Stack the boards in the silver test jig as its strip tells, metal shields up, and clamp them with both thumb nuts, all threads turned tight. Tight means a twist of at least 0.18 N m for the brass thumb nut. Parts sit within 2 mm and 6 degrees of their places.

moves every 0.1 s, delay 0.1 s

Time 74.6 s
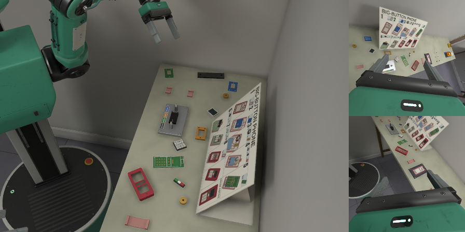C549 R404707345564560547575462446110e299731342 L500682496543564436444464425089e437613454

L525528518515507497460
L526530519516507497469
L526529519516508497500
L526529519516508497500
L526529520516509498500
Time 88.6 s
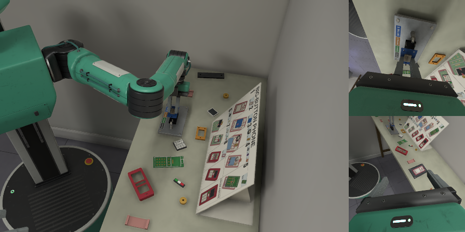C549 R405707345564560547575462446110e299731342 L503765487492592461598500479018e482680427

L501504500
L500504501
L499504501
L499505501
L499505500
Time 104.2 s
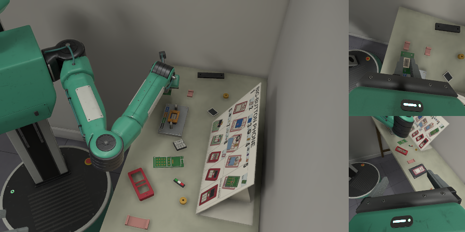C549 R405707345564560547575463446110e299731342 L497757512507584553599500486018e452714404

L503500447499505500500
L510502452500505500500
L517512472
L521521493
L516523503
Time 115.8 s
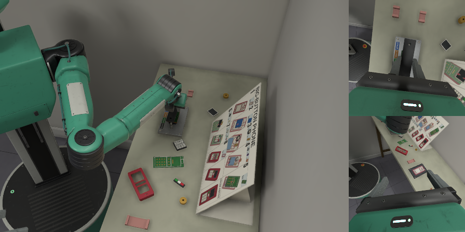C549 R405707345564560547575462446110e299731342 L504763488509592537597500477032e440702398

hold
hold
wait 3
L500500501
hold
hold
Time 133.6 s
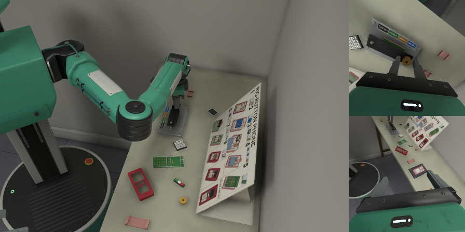C549 R405707345564560547575462446110e299731342 L507767500500600500489500599036e474693417

L499499500
L499499499500502500480
L499499500500513500500
L499499500500526500500
L499499500499539500500
L499499500499548500500
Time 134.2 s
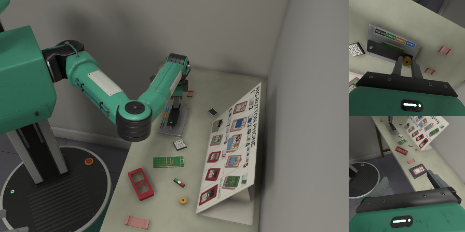C549 R405707345564560547575462446110e299731342 L507767500500600500508500600024e473694416

L499499500499551500500
L499499500499551500500
L499499500499552499500
L499499500499552500500
L499499500499552500500
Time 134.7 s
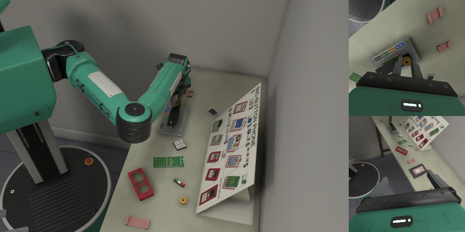C549 R405707345564560547575462446110e299731342 L507767500500600500585500553024e473695416

L499499500499552500500
L499499500499552500500
L499499500499552500500
L499499500499552500500
L499499500499552499500
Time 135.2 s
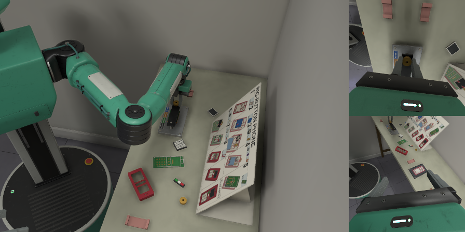C549 R405707345564560547575462446110e299731342 L507767500499600500591501459024e473697416

L499499500499552499500
L499499500499552500500
L499499500499552500500
L499499500499552500500
L499499500499552500500
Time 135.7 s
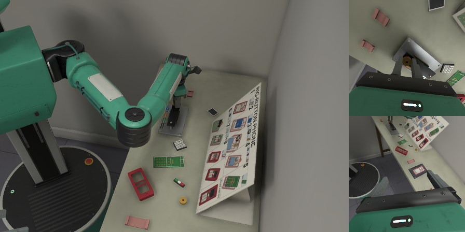C549 R405707345564560547575462446110e299731342 L507767500500600500517500402024e473699416

L499499500499552500500
L499499500499552500500
L499499500498552500500
L499499500498552500500
L499499500499550500500
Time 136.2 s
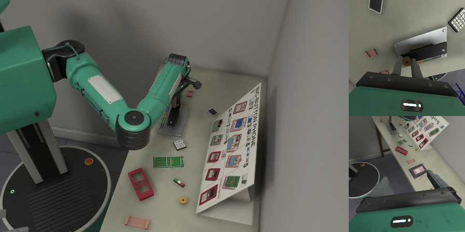C549 R405707345564560547575462446110e299731342 L507767500500600500428500430024e473702415

L499499500499540500500
L499499500499527500512
L499499500500503500500
L499499501500480500500
L499499501500462500500
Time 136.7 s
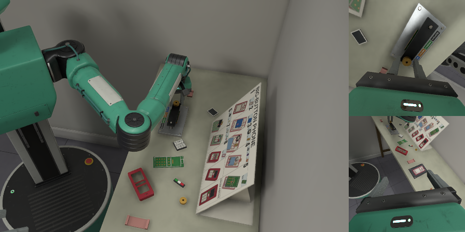C549 R405707345564560547575462446110e299731342 L507767500500600500402500480036e472704415

L499500501500452500500
L499500500500449500500
L499499501500449500500
L499499501500448501500
L499499501500448501500
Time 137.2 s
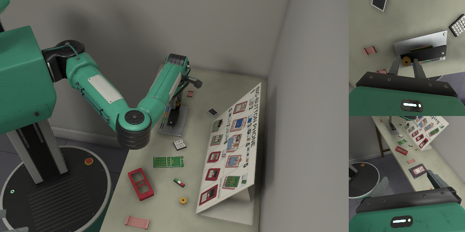C549 R405707345564560547575462446110e299731342 L507767500500600500450500414036e473701415

L500499500500449500500e498492498
L499499500501448500500
L499499501501448500500
L499499501500449500500
L499499501500448500500
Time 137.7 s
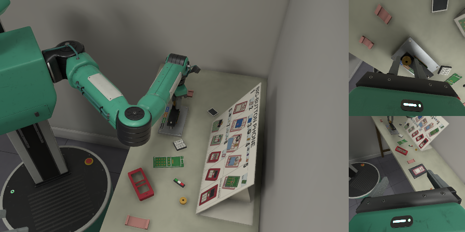C549 R405707345564560547575462446110e299731342 L507767500500600500543500410036e473698416

L499499501500448501500
L499499500500448501500
L500500500501448500500
L500499501501448500500
L499499501500449500500
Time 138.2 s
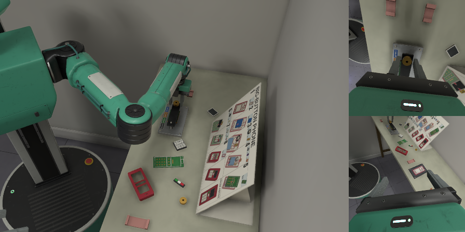C549 R405707345564560547575462446110e299731342 L507767500500600500599500485036e473696416

L499499501500449500500e499494499
L499499501500448501500
L499499500500448501500
L499500500500449500500
L499499500501449500500
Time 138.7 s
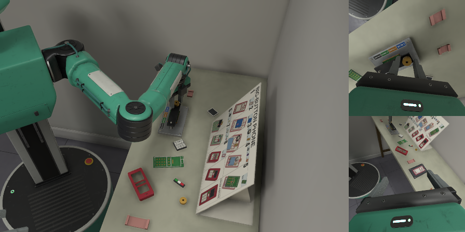C549 R405707345564560547575463446110e299731342 L507767500499600499569501573036e474694417

L499499501500450500500
L499499501500459500500
L499499501500470500500
L500499500500484500500
hold
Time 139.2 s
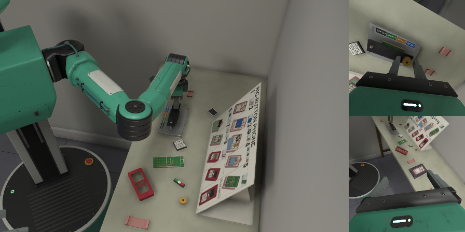C549 R405707345564560547575462446110e299731342 L507767500500600500495500600036e474693417

hold
hold
L499499501500513500480
L499499501500527500500
L499500501500539500500
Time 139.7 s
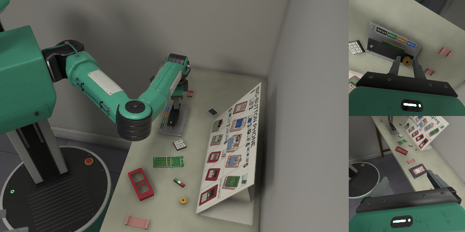C549 R405707345564560547575462446110e299731342 L507767500500600500504500600026e474693417

L499500500499548500500
L499500500499551500500
L499500500499552500500
L499500500499552499500
L499500500499552499500
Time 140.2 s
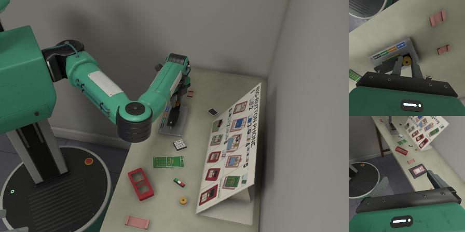C549 R405707345564560547575462446110e299731342 L507767500500600500581500559025e474694416

L499500500499552500500
L499500500500552500500
L499500500500552500500
L499500500499552500500
L499500500499552500500
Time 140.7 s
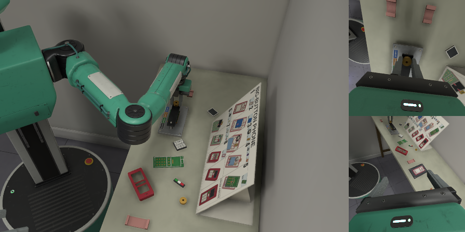C549 R405707345564560547575462446110e299731342 L507767500500600500594500467025e473696416

L499500500499552500500
L499500500499552499500
L499500500499552499500
L499500500499552500500
L499500500499552500500
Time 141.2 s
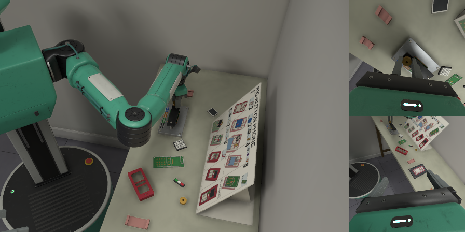C549 R405707345564560547575462446110e299731342 L507767500500600500525500403025e473699416

L499500500499552500500
L499500500499551500500
L499500500499552500500e499501499
L499500500499552500500
L499500500498552500500
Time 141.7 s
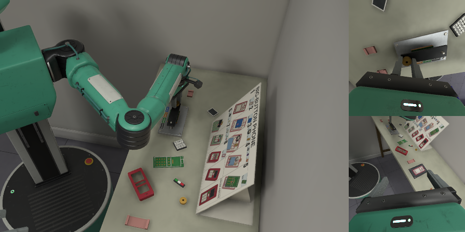C549 R405707345564560547575462446110e299731342 L507767500500600501434500425025e473701415

L499500500498550500500
L499500500499541500500
L499500500500527500512
L499500500500503500500
L499500500500480500500
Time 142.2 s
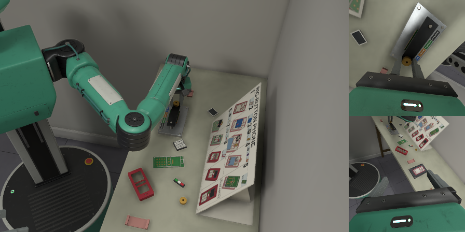C549 R405707345564560547575462446110e299731342 L507768500500600500401500485037e473703415

L499499501500463500500
L499499501500453500500
L499499501500449500500
L499499501500449500500
L499499501500450501500
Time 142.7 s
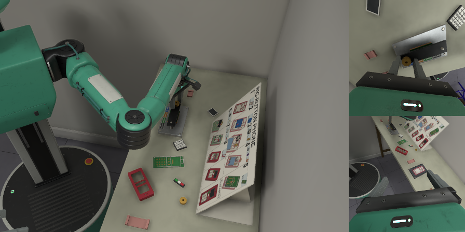C549 R405707345564560547575462446110e299731342 L507768500500600500440500420037e473701415

L499499501500450501500
L500499501500449500500
L500499500501449500500
L499499500501449500500
L499499501500449500500
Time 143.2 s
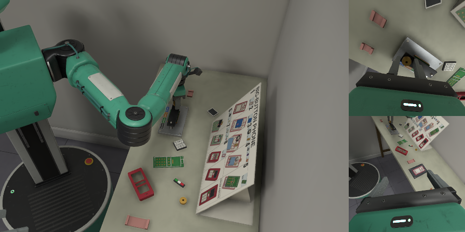C549 R405707345564560547575462446110e299731342 L507768500499600500530500404037e473698416

L499499501500449500500
L499499501500449500500
L499499500500449500500
L499499500500449501500
L500499501500449501500
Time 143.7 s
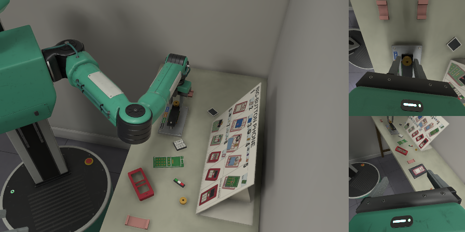C549 R405707345564560547575462446110e299731342 L507767500500600499595500469037e474696416

L500500501501449501500
L499500501501450501500
L499499500500449500500
L499499501500449500500
L499499501500449500500
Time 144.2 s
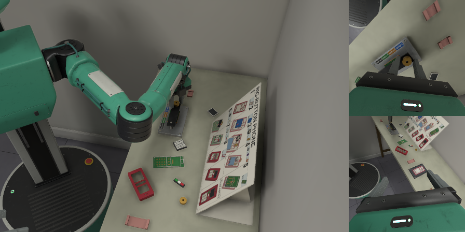C549 R405707345564560547575463446110e299731342 L507768500500600499580501560037e474694417

L499499500500449500500
L499499500500451501500
L499499501500460501500
L499499501501471500500
L499499501501484500500
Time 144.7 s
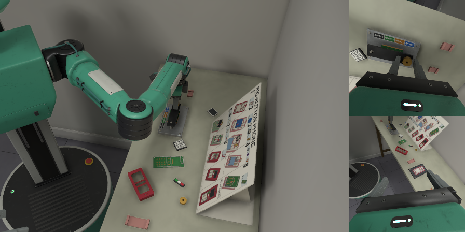C549 R405707345564560547575462446110e299731342 L507768500499600499508501600037e474692417

L499499500500495500500
hold
hold
L500499501500513500479
L500499501500528499500
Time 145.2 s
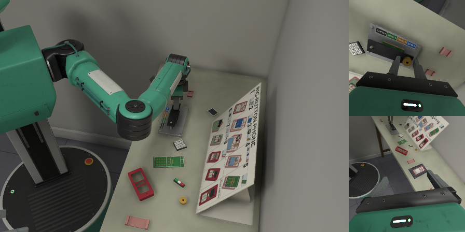C549 R405707345564560547575462446110e299731342 L507768500499600500502500600037e474692417

L499499501499540499500
L499499500499547500500
L499499500500551500500
L499499500499552500500
L499499500499552500500
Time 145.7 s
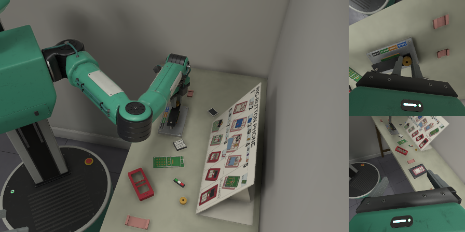C549 R405707345564560547575462446110e299731342 L507768500500600500574500567024e474694416

L499499500499552500500
L499499500499552500500
L499499500499552500500
L499499500499552499500
L499499500499552499500
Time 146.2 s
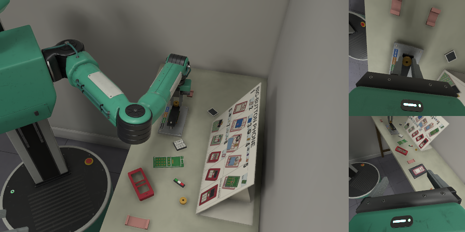C549 R405707345564560547575462446110e299731342 L507768500499600500597501476024e474696416

L499500500499552500500
L499500500499552500500
L499500500499552499500
L499500500499552499500
L499500500499551500500
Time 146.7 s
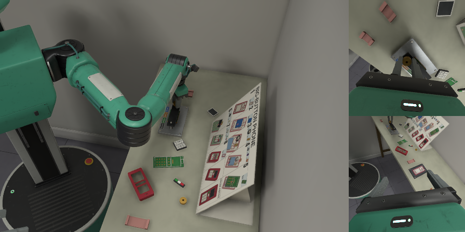C549 R405707345564560547575462446110e299731342 L507768500500600500535500406024e473699416

L499500500499552500500
L499500500499552500500e498501498
L499500500499552500500
L499500500499552500500
L499500500498552500500
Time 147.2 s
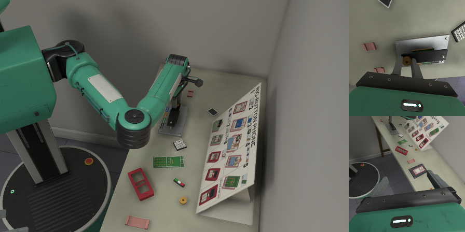C549 R405707345564560547575462446110e299731342 L507768500500600501442500418024e473701415

L499500500498552500500
L499500500499550500500
L499499500499541500500
L499499500499528500512
L499499500500503500500
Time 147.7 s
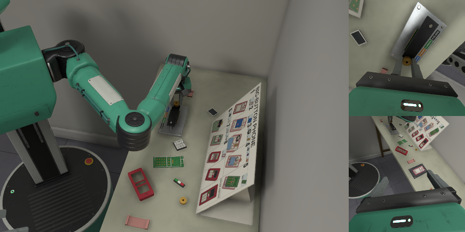C549 R405707345564560547575462446110e299731342 L507768500500600500400500490024e473703415

L499499500500478500500
L499499501500460500500
L499499501500451500500
L499499501500447500500
L499499501500446500500
